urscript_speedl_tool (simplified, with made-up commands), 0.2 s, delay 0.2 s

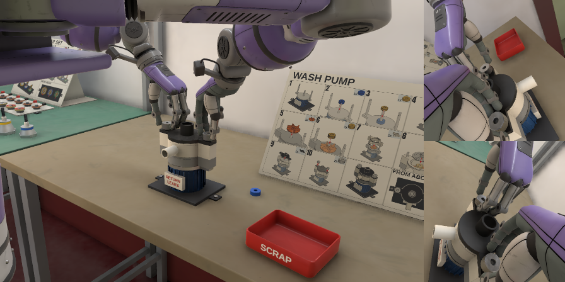R -1 259 787, 0 100 0, -40 0 92, 31, tips 15 24 124, 23 70 126, 7 69 125, -10 40 66. L -101 259 861, -1 100 0, -86 0 51, 31, tips 15 -24 125, 24 -70 125, 7 -70 125, -10 -40 66. Base. Camera 416, 1 33 94, 100 -3 0

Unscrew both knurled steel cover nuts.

right: speedl(in_tool([-0.005, 0.001, 0.001, 0.01, 0.01, 1.80]), a=5)
right: rq_move(172)
right: set_thumb([0.000, 0.000, 0.000])
right: set_index([0.000, 0.000, 0.000])
right: set_middle([0.000, 0.000, 0.000])
right: set_ring([0.000, 0.000, 0.000])
left: speedl(in_tool([-0.002, -0.004, 0.001, 0.01, 0.00, 1.77]), a=5)
left: rq_move(172)
left: set_thumb([0.000, 0.000, 0.000])
left: set_index([0.000, 0.000, 0.000])
left: set_middle([0.000, 0.000, 0.000])
left: set_ring([0.000, 0.000, 0.000])
set_base([0.000, 0.000, 0.00])
